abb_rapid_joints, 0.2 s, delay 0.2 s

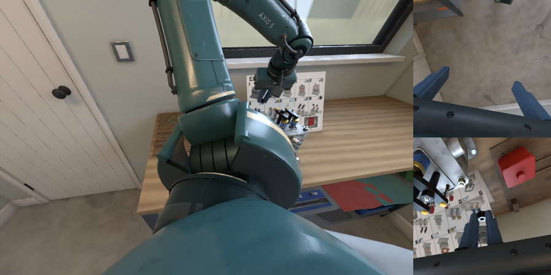R joints 153 24 55 122 -107 -57 -88, -51 -607 234, 8 -47 -88, 99 17 1, 13. L joints 114 18 -99 80 -67 93 -119, 488 53 224, 0 0 -100, 0 100 0, 110. Torso joints 366. Base. Head -77 40. Camera 48 -83 454, 17 -75 -64, -98 -22 0
T_ROB_R: MoveAbsJ [153.4,23.6,55.3,122.1,-107.2,-56.9,-87.5], vmax, fine, tool0;
T_ROB_R: g_MoveTo 13.1;
T_ROB_L: MoveAbsJ [113.9,17.9,-99.0,80.1,-67.4,92.7,-119.0], vmax, fine, tool0;
T_ROB_L: g_MoveTo 110.0;
Set_torso [366.3];
Set_base [0.0,0.0,0.0];
Set_head [-77.4,39.9];

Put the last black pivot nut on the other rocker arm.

T_ROB_R: MoveAbsJ [155.5,38.1,35.6,116.7,-103.1,-73.8,-98.1], vmax, fine, tool0;
T_ROB_R: g_MoveTo 0.1;
T_ROB_L: MoveAbsJ [113.9,17.8,-99.0,80.0,-67.4,92.7,-119.1], vmax, fine, tool0;
Set_base [-0.1,0.0,0.0];
Set_head [-77.2,39.9];
